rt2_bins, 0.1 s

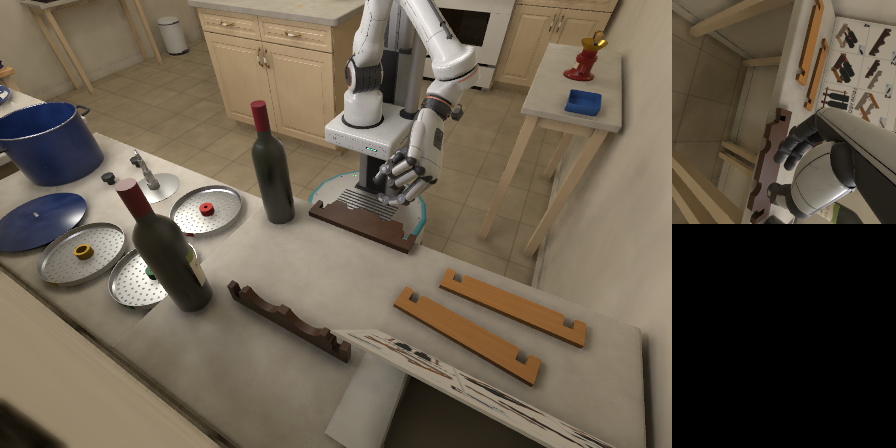R 589 338 81, 34 -65 -68, 69 66 -29, 31, tips 21 40 177, 33 93 178, 9 93 178, -14 57 93, -30 55 85. Base. Camera 1169 577 595, -58 -38 -72, -52 85 -3

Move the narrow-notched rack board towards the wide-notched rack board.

0 125 128 125 118 128 138 197 128 128 128 128 128 128 128 128 128 128 128 128 128 128 128 128 128 128
